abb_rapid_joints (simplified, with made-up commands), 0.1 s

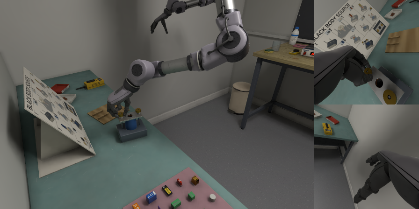R joints -30 67 126 29 -49 45, 402 -424 293, 0 0 -100, 100 0 0, 96, tips 15 -12 123, 26 105 124, 5 106 125, -16 106 122, -40 102 103. L joints -26 36 101 11 -40 36, 348 477 121, 0 0 -100, -96 -29 0, 15, tips 15 -29 124, 22 -60 125, 5 -59 125, -12 -43 56, -28 -40 51. Torso joints 781. Base. Camera 14 1092 564, 23 -83 -51, -97 -26 -2
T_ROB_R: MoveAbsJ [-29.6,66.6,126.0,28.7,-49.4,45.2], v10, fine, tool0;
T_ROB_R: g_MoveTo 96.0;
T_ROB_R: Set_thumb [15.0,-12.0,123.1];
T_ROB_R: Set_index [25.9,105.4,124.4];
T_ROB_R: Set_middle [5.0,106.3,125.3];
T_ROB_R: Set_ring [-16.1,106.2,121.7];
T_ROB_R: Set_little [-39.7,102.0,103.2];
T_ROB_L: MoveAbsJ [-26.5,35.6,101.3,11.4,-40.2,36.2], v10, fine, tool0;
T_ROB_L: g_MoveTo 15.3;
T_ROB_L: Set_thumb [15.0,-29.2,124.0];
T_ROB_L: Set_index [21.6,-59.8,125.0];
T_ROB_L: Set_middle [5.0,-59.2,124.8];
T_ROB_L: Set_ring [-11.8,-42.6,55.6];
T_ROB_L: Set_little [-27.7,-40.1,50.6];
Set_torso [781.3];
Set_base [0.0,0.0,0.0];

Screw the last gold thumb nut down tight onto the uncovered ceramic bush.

T_ROB_R: MoveAbsJ [-29.9,67.0,126.0,28.6,-49.1,45.6], v20, fine, tool0;
T_ROB_L: MoveAbsJ [-27.7,42.1,101.1,32.7,-34.1,10.2], v1000, fine, tool0;
T_ROB_L: g_MoveTo 0.4;
T_ROB_L: Set_thumb [15.9,-50.1,117.0];
T_ROB_L: Set_index [20.6,-48.0,120.5];
T_ROB_L: Set_middle [5.0,-50.1,120.7];
T_ROB_L: Set_ring [-11.6,-42.3,55.9];
T_ROB_L: Set_little [-27.5,-40.2,50.5];
Set_base [0.1,0.0,0.0];
